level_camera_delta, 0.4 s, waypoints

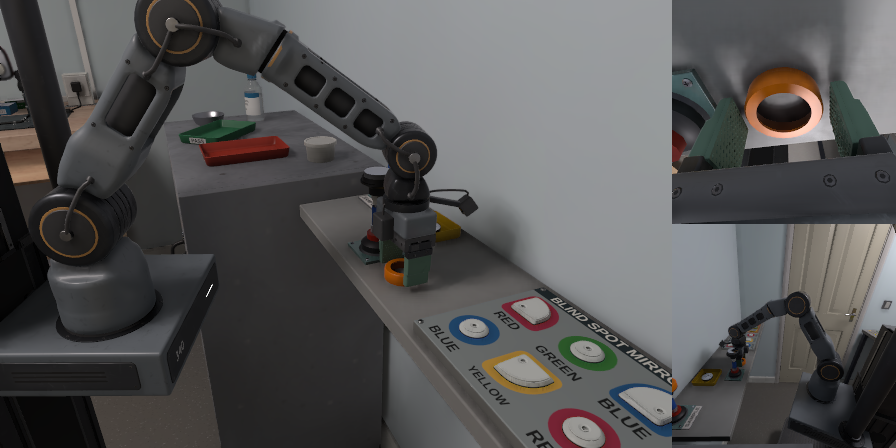R 98 373 660, -1 100 -1, 36 0 -93, 70. Base. Camera 394, -1 41 91, 100 2 0

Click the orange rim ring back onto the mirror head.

R500505500500500500482
